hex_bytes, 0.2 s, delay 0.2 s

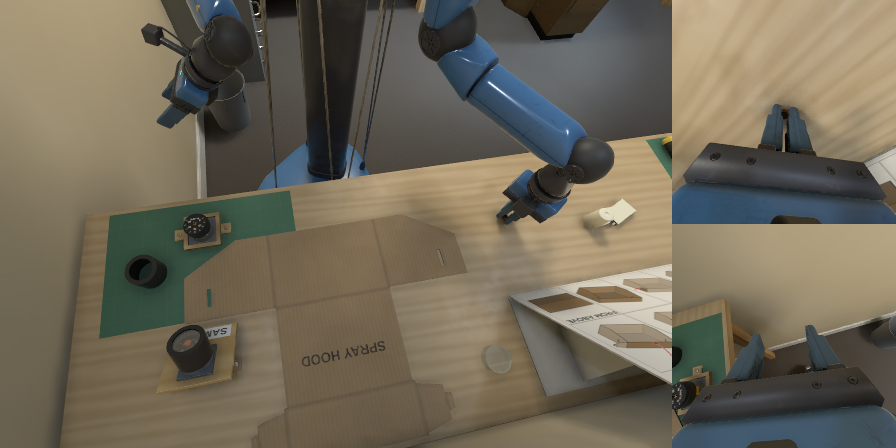R -325 522 462, -74 67 -4, -6 0 100, 59. L 428 633 282, 0 100 0, 69 0 -72, 11. Base. Camera 649, 5 93 37, 100 -5 0

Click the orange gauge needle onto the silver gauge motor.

8008008008008008005F67DA7E6782800800800FF3800800800
